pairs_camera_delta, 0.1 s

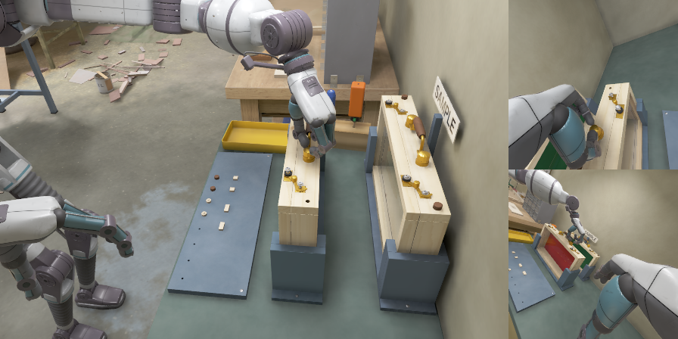R -252 134 564, 33 67 67, 88 -48 4, 119, tips 21 -14 152, 30 130 154, 6 130 155. L 123 -44 873, 6 78 63, -53 -51 68, 3, tips 24 -41 134, 27 -75 137, 9 -54 92. Base. Camera 783, -6 -78 -62

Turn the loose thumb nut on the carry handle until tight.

R: position x=+0 y=+0 z=+0 thumb thumb_x=+0 thumb_y=+0 thumb_z=+0 | L: position x=-1 y=-1 z=+0 rotation rx=-1.4 ry=-12.7 rz=-10.4 grip=-2 thumb thumb_x=-1 thumb_y=-2 thumb_z=+0 index index_x=+0 index_y=+0 index_z=-1 middle middle_x=+0 middle_y=+0 middle_z=+0 | base forward=+0 left=+0 turn_left=+0.0
